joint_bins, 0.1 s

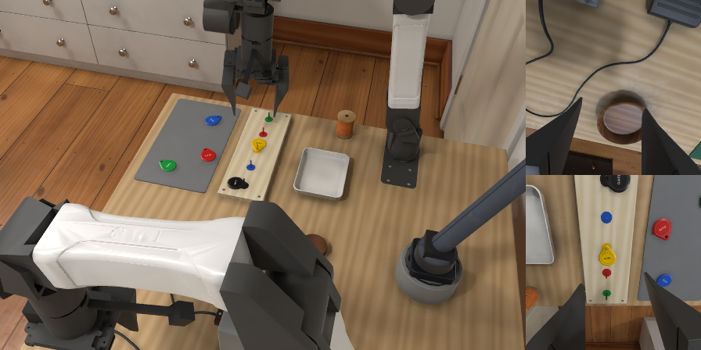R joints 4 7 101 70 90 81, 360 -233 102, 2 0 -100, 97 22 2, 75. L joints 0 23 78 78 89 4, 397 292 114, 2 -2 -100, -7 100 -3, 75. Camera 155 527 767, 16 -66 -73, -97 -25 1

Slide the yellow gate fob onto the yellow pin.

128 128 128 129 128 128 254 128 128 128 128 128 128 255
